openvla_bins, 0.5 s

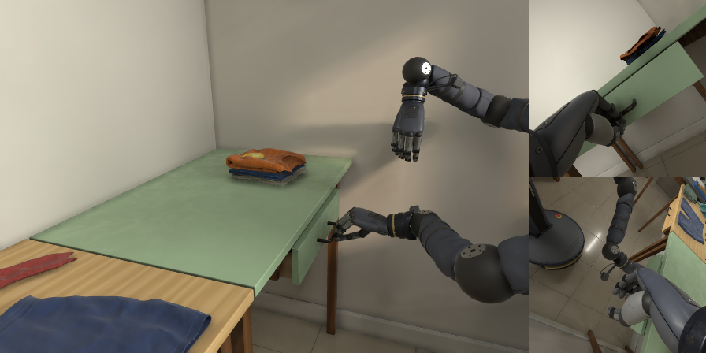R 414 -65 1057, 17 81 56, -41 58 -71, 24, tips 15 27 125, 20 66 126, 4 67 126, -13 67 121, -27 69 109. L 212 162 1052, -60 63 50, 69 72 -8, 0, tips 15 -41 122, 21 -51 125, 4 -45 123, -12 -51 122, -27 -53 109. Base. Camera 1201, -4 -95 -31

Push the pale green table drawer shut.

128 128 128 128 128 128 64 128 128 128 128 128 128 128 128 128 128 128 128 128 128 128 121 127 131 128 128 128 0 128 128 128 128 128 128 128 128 128 128 128 128 128 128 128 128 128 128
